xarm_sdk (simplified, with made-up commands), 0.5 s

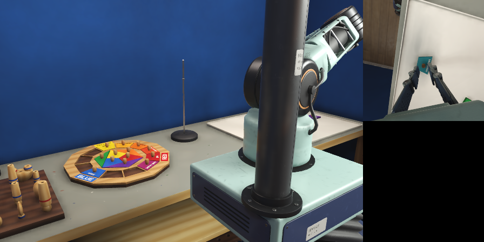R 399 -531 63, 0 1 -100, 88 48 1, 29. Base. Camera -356 468 448, 81 -51 -30, -54 -84 -2
arm.set_servo_cartesian([398.9, -531.1, 62.8, 179.7, -0.5, 118.8])
arm.set_gripper_position(176)
base.move(0.0, 0.0, 0.0)

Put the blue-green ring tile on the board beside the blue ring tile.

arm.set_servo_cartesian([399.4, -530.4, 41.6, 179.8, -0.3, 119.0])
